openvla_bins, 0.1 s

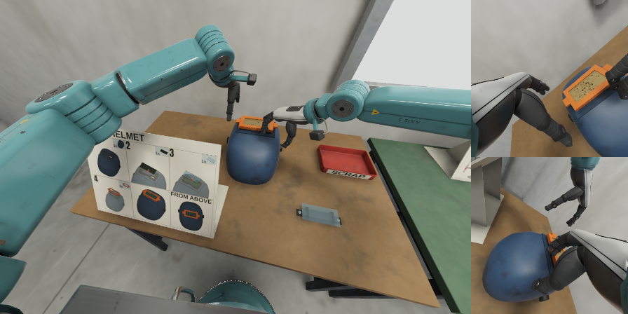R 133 -68 524, -12 56 82, -70 -63 33, 69, tips 15 5 125, 24 89 126, 6 89 125. L -10 -171 545, 0 66 75, -19 74 -64, 96, tips 15 12 123, 21 -106 124, 4 -106 125. Base. Camera 536, 0 -67 -75

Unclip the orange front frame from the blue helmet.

128 128 128 128 128 128 185 128 128 128 128 128 128 128 128 128 137 126 134 128 128 129 255 128 128 128 128 128 128 128 128 128 128 128 128
